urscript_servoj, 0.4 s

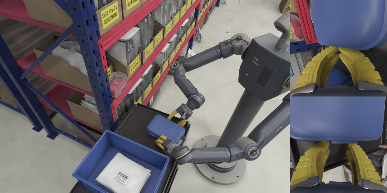R joints 56 28 -79 113 66 -120 -94, 599 -118 881, 56 -13 -82, 39 -83 40, 51. L joints 54 9 -40 52 -116 80 -168, 760 -27 904, 11 -82 -56, -27 52 -81, 0. Camera 1116 501 1959, -31 -62 -72, -89 45 -1
servoj([0.9839, 0.4961, -1.3734, 1.9772, 1.1568, -2.0920, -1.6375]) # right
rq_move(138) # right
servoj([0.9429, 0.1600, -0.6977, 0.9027, -2.0266, 1.3949, -2.9383]) # left
rq_move(255) # left

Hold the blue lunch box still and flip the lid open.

servoj([0.9988, 0.4916, -1.3989, 1.9794, 1.1306, -2.1127, -1.6688]) # right
rq_move(131) # right
servoj([0.9493, 0.1379, -0.7056, 0.8599, -2.0136, 1.3979, -2.9530]) # left
